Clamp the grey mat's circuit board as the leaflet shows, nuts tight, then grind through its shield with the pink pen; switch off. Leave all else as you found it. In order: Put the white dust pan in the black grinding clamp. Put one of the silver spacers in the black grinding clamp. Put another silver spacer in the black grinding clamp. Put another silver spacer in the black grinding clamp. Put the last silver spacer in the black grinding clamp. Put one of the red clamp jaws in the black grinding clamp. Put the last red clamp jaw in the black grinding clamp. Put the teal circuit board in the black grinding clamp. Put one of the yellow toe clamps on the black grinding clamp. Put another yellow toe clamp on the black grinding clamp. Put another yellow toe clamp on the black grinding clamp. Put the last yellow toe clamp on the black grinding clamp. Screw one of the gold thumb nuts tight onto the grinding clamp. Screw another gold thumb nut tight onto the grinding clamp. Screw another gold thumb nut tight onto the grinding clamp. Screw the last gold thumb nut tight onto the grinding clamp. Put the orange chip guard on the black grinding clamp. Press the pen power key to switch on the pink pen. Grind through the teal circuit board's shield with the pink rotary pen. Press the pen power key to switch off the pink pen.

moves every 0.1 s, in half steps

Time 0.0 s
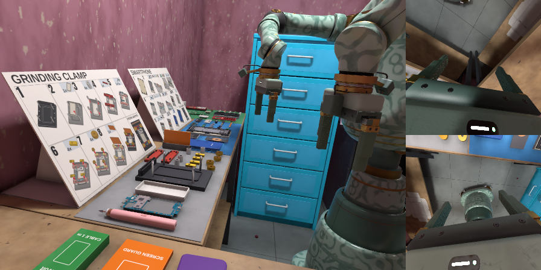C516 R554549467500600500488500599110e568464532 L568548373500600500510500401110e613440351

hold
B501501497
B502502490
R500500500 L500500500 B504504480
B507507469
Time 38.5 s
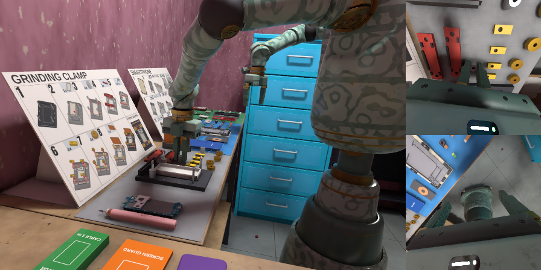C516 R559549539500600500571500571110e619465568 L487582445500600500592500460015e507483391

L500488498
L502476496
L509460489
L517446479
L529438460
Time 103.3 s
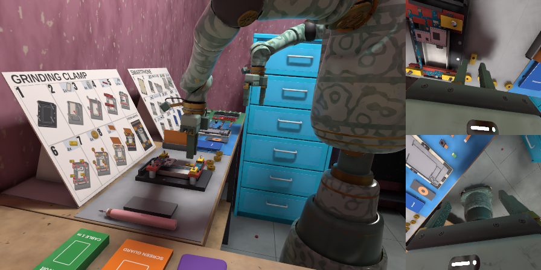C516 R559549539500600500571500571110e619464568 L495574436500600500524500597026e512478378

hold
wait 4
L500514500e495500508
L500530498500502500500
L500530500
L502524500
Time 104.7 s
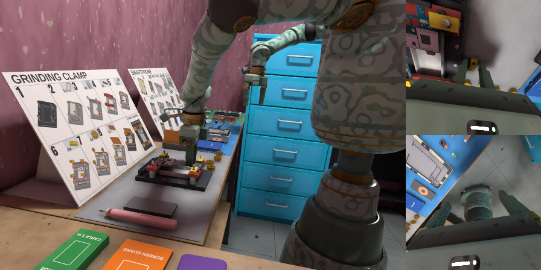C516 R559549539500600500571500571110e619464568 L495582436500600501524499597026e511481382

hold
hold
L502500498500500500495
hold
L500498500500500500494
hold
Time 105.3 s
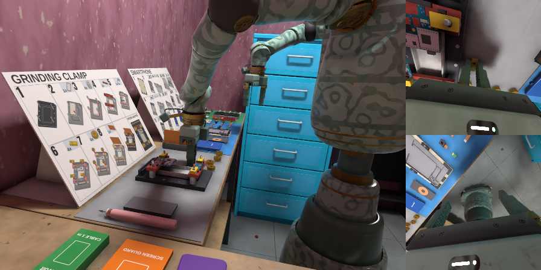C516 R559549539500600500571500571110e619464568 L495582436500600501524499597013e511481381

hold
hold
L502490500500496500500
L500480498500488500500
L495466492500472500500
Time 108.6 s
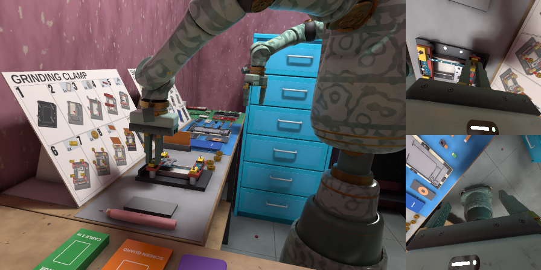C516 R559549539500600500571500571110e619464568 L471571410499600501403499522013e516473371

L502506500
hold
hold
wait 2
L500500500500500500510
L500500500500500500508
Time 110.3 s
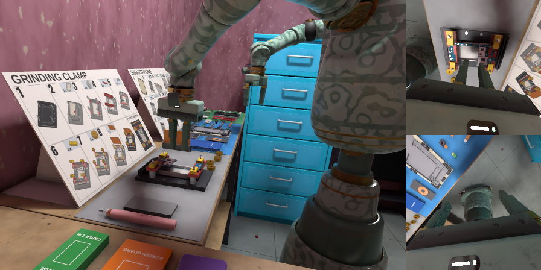C516 R559549539500600500571500571110e619464568 L489563419499600501408499540036e520468367

L594508554500526498500
L594518552500526500500
L587526548500524500500
L560536532500518498500
L531544516500512498500
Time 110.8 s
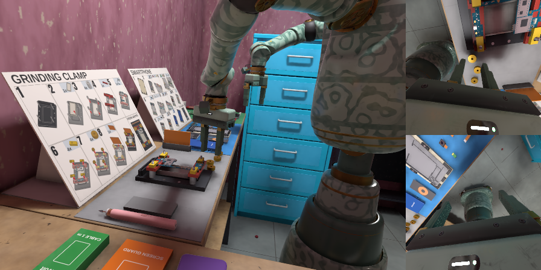C516 R559549539500600500571500571110e619464568 L510570431500600500418500558036e517473371

L510536505
L504522502
L502510500e494500506
hold
hold
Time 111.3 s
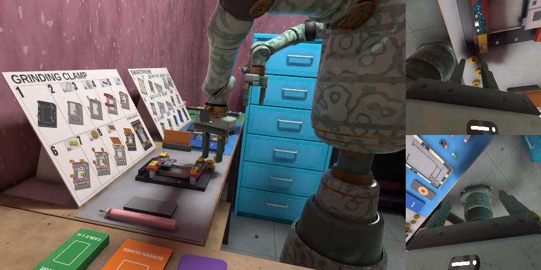C516 R559549539500600500571500571110e619464568 L511574431500600501419500559036e515476373

hold
hold
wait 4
L498516500
L498530500
L498530500
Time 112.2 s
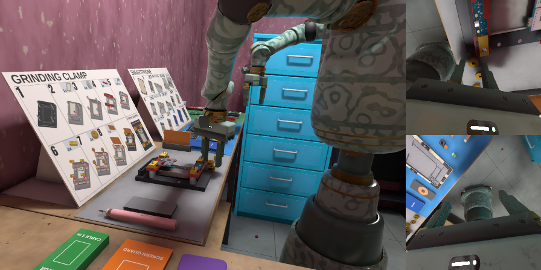C516 R559549539500600500571500571110e619464568 L510579431500600500419500559036e514477375

L500522500
L502514498
L502508500
L500504500
hold
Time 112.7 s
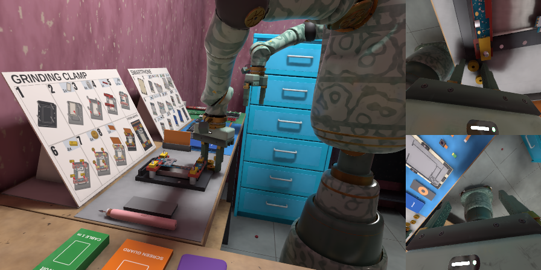C516 R559549539500600500571500571110e619464568 L510582431500600501419500559036e514479376

hold
L500500500500498500479
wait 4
L502498500500500500490
hold
hold
hold
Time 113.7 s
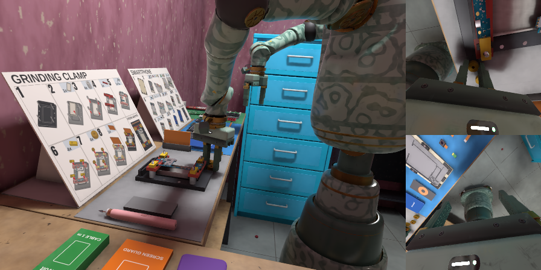C516 R559549539500600500571500571110e619464568 L510582431500600500419500558022e514479376

L500490500
L500476500
L500454498500490500500
L496438494500474500500
L483434481500440500500
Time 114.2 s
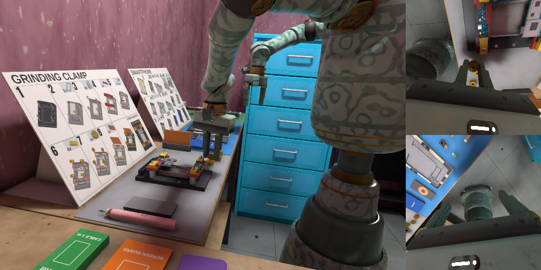C516 R559549539500600500571500571110e619464568 L509571430500600501411499546022e516475372

L470440466500414500500
L465460462500416498500
L470482466500434498500
L483502479500462500500
L493512492
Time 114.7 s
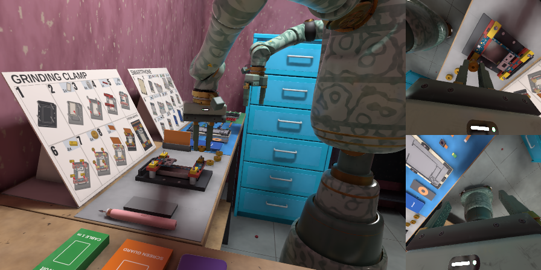C516 R559549539500600500571500571110e619464568 L502565423500600501401500489022e521468366

L500510500
hold
L502500500
hold
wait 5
L500502500
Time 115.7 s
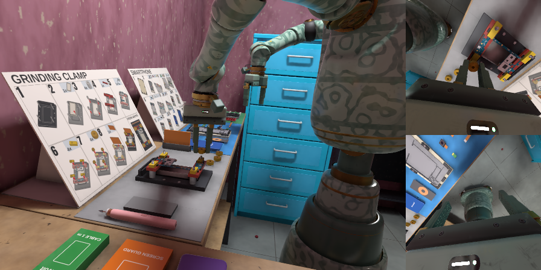C516 R559549539500600500571500571110e619464568 L502566423500600501401500490022e520469366

L500504500
L502508498
L502510498
L502510500
L500510500
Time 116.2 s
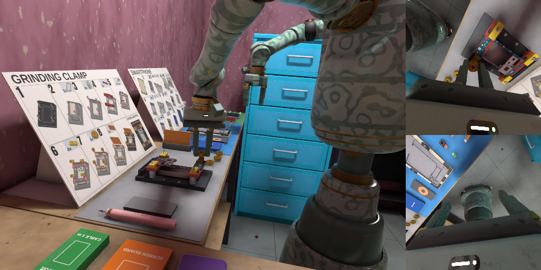C516 R559549539500600500571500571110e619464568 L502569423500600501401500490022e520470367

hold
hold
hold
L500504500500548500500
L500504500500598500500
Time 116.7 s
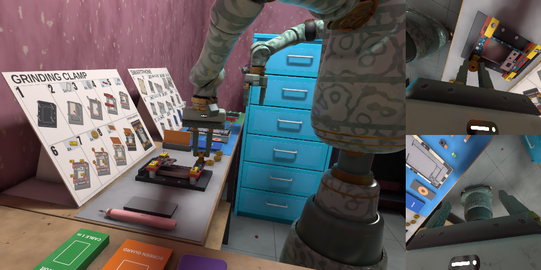C516 R559549539500600500571500571110e619464568 L502569423500600500401500514022e519470367

L500502500500618500500
L500502500500620500500
L502502500500620500500
L502502500500620500500
L502502500500620500500
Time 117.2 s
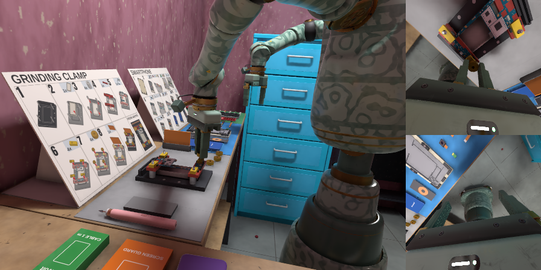C516 R559549539500600500571500571110e619464568 L502569423500600500468500595022e519470368

L502502500500622500500
L502502498500622500500
L502502498500620500500
L502502498500620500500
L502502498500620500500
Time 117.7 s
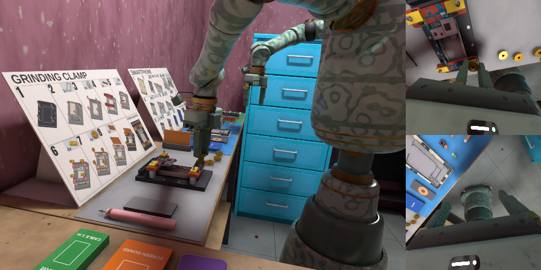C516 R559549539500600500571500571110e619464568 L502569423500600500572500570022e519470368

L502502498500620500500
L502502496500620500500
L502500496500620500500
L502500496500620500500
L500500496500620500500
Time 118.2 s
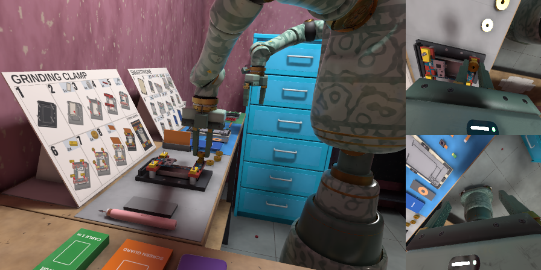C516 R559549539500600500571500571110e619464568 L502569423500600500594500466022e519470368

L500500496500620500500
L500500496500620500500
L500500496500620500500
L500500496500620500500
L498500498500620500500
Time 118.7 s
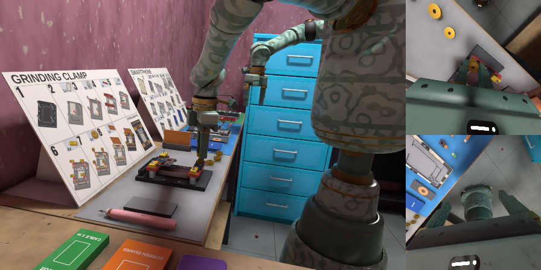C516 R559549539500600500571500571110e619464568 L503569423500600501511501401022e519470368

L498500498500618500500
L498500498500610500500
L498500498500568500500
L498500498500526500513
hold
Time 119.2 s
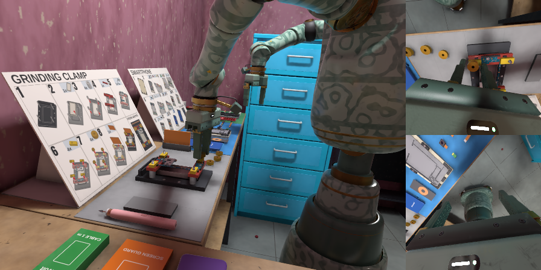C516 R559549539500600500571500571110e619464568 L502569423500600501449501414035e519470368

hold
L502498500
hold
hold
hold
L500500500500452500500
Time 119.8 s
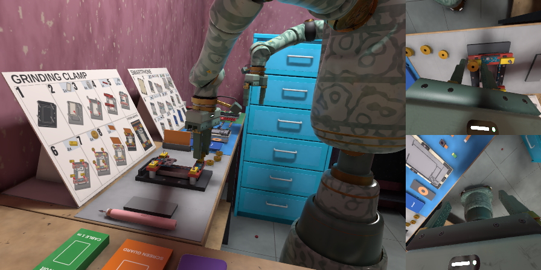C516 R559549539500600500571500571110e619464568 L502569423500600501453501412035e519470368

L500500500500402500500
L502500500500384500500
L502498500500384500500
L500498500500384500500
L500500500500382500500
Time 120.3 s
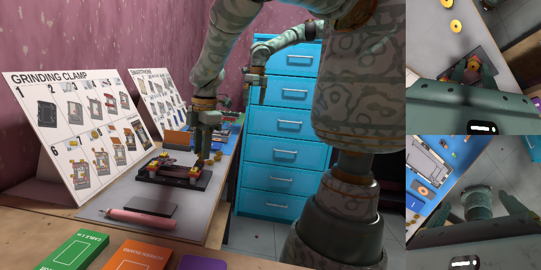C516 R559549539500600500571500571110e619464568 L502569423500600501546500411035e519470368

L500500500500382500500
L500498500500382500500
L502498500500384500500
L502500500500384500500
L500500500500384500500
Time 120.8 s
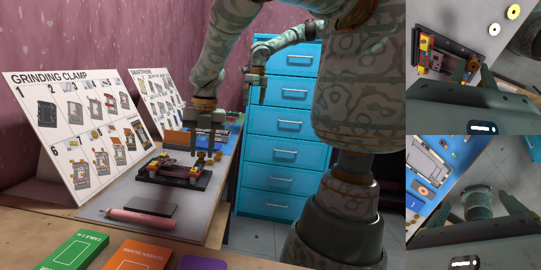C516 R559549539500600500571500571110e619464568 L502569423500600501599500511035e519470368

L500500500500382500500
L500498498500382500500
L502498498500382500500
L502500500498384500500
L500500500498384500500
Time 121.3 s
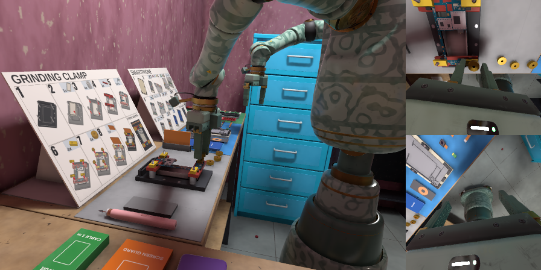C516 R559549539500600500571500571110e619464568 L502569423500600500535500594035e519470368

L500500500500382500500
L500498500500382502500
L502498500500382500500
L502498500500384500500
L500500500500384500500
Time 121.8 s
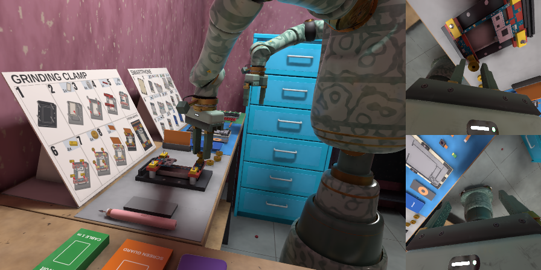C516 R559549539500600500571500571110e619464568 L502569423500600500432500574035e519469368

L500500500500382500500
L500500500500384500500
L502498500500388500500
L502498500500408500500
L500500500500432500500
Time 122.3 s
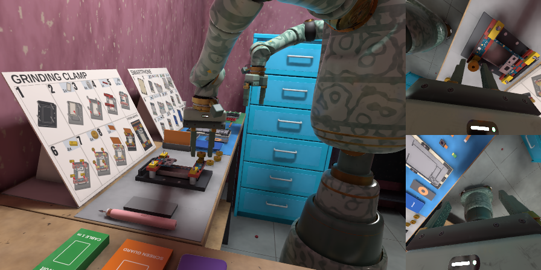C516 R559549539500600500571500571110e619464568 L502569423500600500401500485035e519469368

L500500500500464500500
L500500500500488500481
hold
hold
L500498498
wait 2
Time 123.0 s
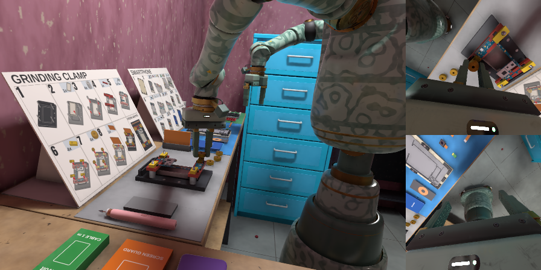C516 R559549539500600500571500571110e619464568 L502569423500600500403500475023e519470368

L500498498500550500490
L500498498500598500500
L500498498500616500500
L500498498500616500500
L500498498500618500500
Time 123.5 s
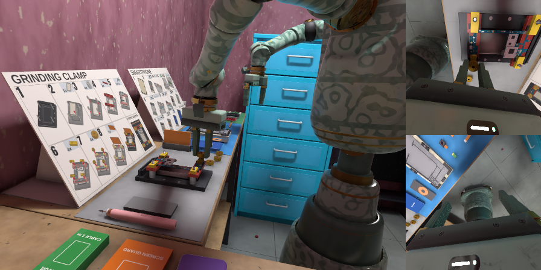C516 R559549539500600500571500571110e619464568 L502569423500600501414500551022e519470368

L500498498500618500500
L500498498500618500500
L500498498500618500500
L500498498500618500500
L500498498500618500500
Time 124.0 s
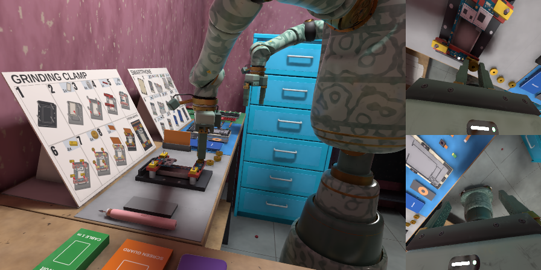C516 R559549539500600500571500571110e619464568 L502569423500600500507500600022e519470368

L500498498500618500500
L500498498500618500500
L500498498500618500500
L500498498500618500500
L500498498500618500500
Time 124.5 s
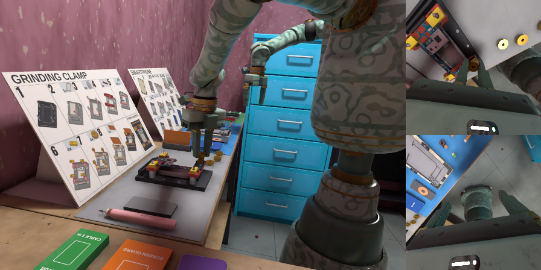C516 R559549539500600500571500571110e619464568 L502569423500600500592500539022e519470368

L500498498500618500500
L500498498500618500500
L500498498500618500500
L500498498500620500500
L500498498500618500500
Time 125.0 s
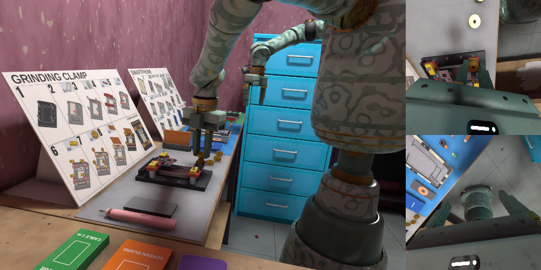C516 R559549539500600500571500571110e619464568 L502569423500600500577500436022e519470368

L500498498500618500500
L500498498500618500500
L500498498500618500500
L500498498500614500500
L500496498500594500500
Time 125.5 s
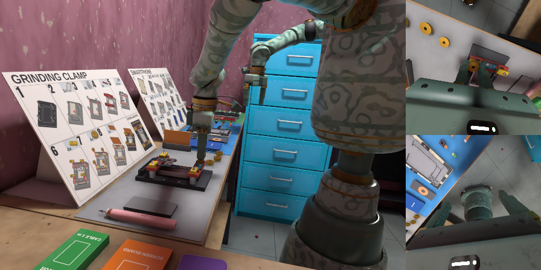C516 R559549539500600500571500571110e619464568 L502569423500600500478500402022e519469368

L500496498500566500500
L500496498500536500500
L500496498500514500513
hold
hold
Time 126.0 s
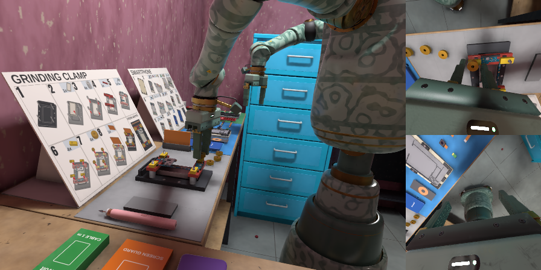C516 R559549539500600500571500571110e619464568 L502569423500600500449500414035e519469368

hold
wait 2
L502500500500450500500
L502500500500402500500
L500500500500384500500
L500500500500384500500
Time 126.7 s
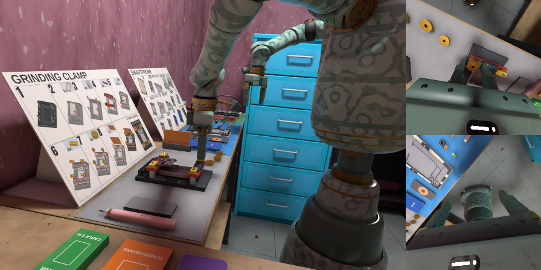C516 R559549539500600500571500571110e619464568 L502569423500600500504500400035e519469368

L500498500500384500500
L502498500500384500500
L502500500500382500500
L500500500500384500500
L500498500500384500500
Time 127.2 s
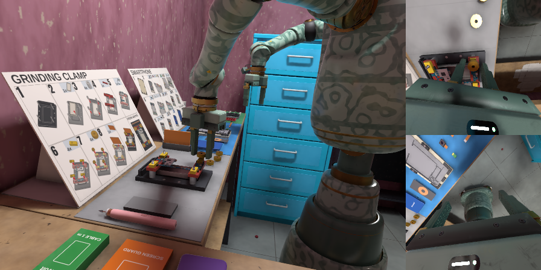C516 R559549539500600500571500571110e619464568 L502569423500600500591500458035e519469368

L500498500500384500500
L502500500500382502500
L502500500500382502500
L500498500500384500500
L500498500500384500500
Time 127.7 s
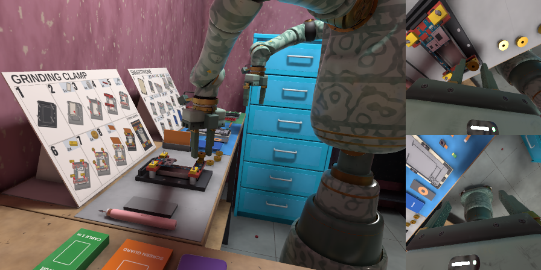C516 R559549539500600500571500571110e619464568 L502569423500600500578500562035e519469368

L500500500500384500500
L502500500500384500500
L502498498500382500500
L500498498500382500500
L500500500500384500500
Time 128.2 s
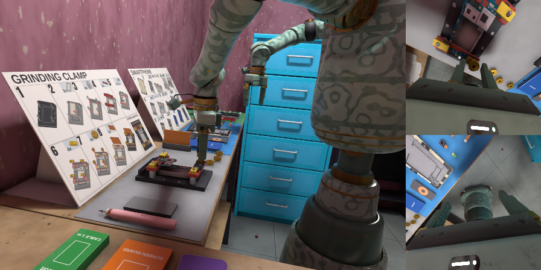C516 R559549539500600500571500571110e619464568 L502569423500600500481500598035e519469368

L500500500500382500500
L502500500500382500500
L502498500500384500500
L502498500500384500500
L500500500500386500500
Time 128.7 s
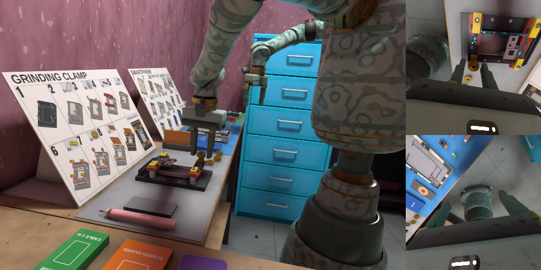C516 R559549539500600500571500571110e619464568 L502569423500600501404500528035e519469368

L500500500500406500500
L500500500500434500500
L500498500500464500500
L502498500500488500481
hold
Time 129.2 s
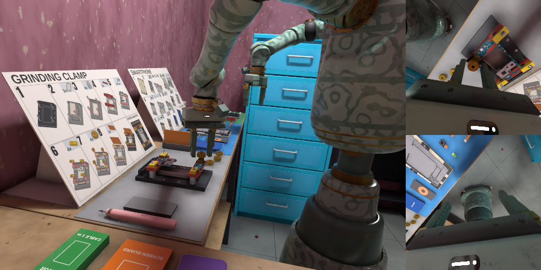C516 R559549539500600500571500571110e619464568 L502569423500600500403500475030e519469368

hold
hold
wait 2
L500500500500500500490
L500500500500508500500
L500500500500550500500
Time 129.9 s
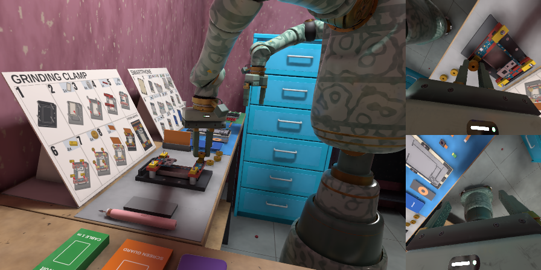C516 R559549539500600500571500571110e619464568 L502569423500600500402500482022e519469368

L500500498500592500500
L500500498500612500500
L500500500500616500500
L500500500500618500500
L500500500500618500500
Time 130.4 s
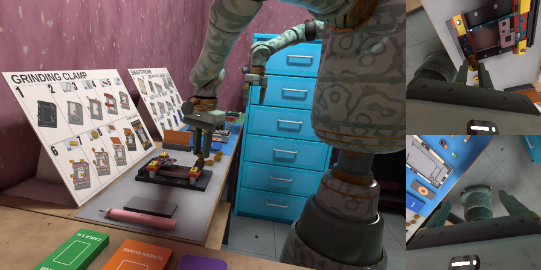C516 R559549539500600500571500571110e619464568 L502569423500600501436499577022e519469368

L502500498500616500500
L502500498500618500500
L502500498500618500500
L502500498500616500500
L502500498500616500500
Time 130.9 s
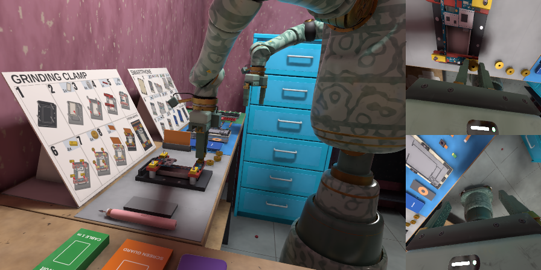C516 R559549539500600500571500571110e619464568 L502569423500600501539499592022e519469368

L502500498500616500500
L502500498500618500500
L502500498500618500500
L500500498500618500500
L500500498500616500500
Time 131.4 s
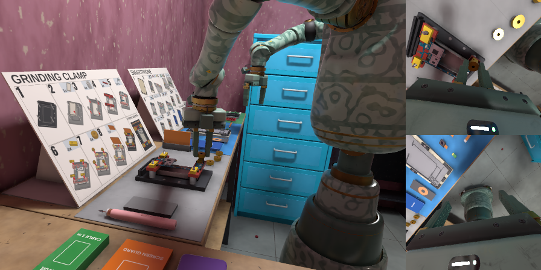C516 R559549539500600500571500571110e619464568 L502569423500600500600500507022e519469368

L500500498500616500500
L500498498500618500500
L500498498500618500500
L500498498500618500500
L500498498500616500500
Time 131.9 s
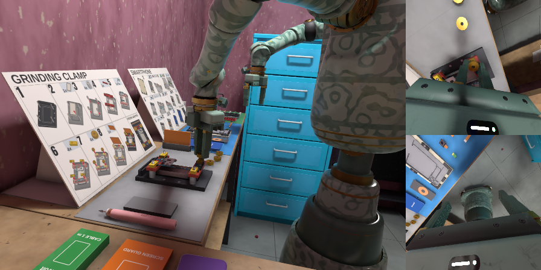C516 R559549539500600500571500571110e619464568 L502569423500600500552500414022e519469368

L500498498500618500500
L500498498500618500500
L500498498500612500500
L500498498500592500500
L500498498500568500500
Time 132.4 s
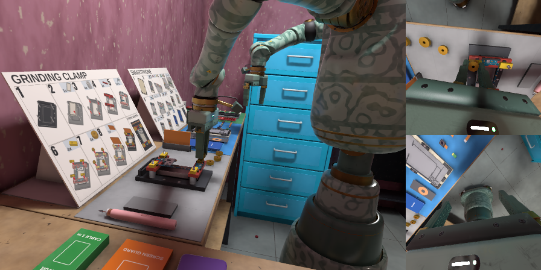C516 R559549539500600500571500571110e619464568 L502569423500600500458500409022e519469368

L500498498500536500500
L500498498500512500513
hold
hold
hold
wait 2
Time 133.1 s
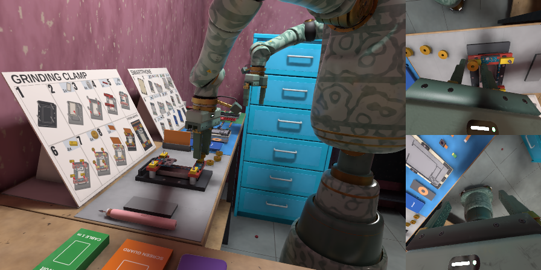C516 R559549539500600500571500571110e619464568 L502569423500600500449500414035e519469368

L500500500500452500500
L500500500500402500500
L502500500500384500500
L502498500500384500500
L500498500500382500500
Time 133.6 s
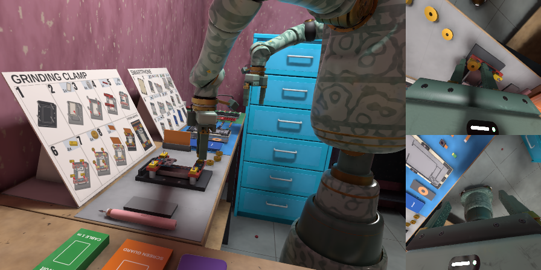C516 R559549539500600500571500571110e619464568 L502569423500600500525500403035e519469368

L500498500500382500500
L502500500500384500500
L502500500500384502500
L500500500500382502500
L500498500500382500500
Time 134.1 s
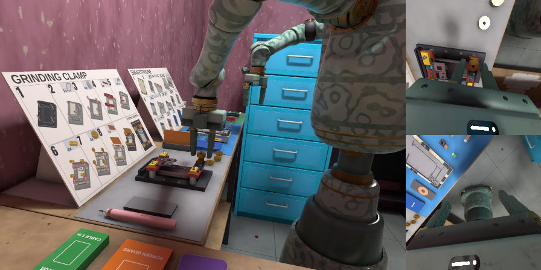C516 R559549539500600500571500571110e619464568 L502569423500600500598500479035e519469368

L500498500500384500500
L500500500500384500500
L502500500500384500500
L502498500500382500500
L500498500500382502500
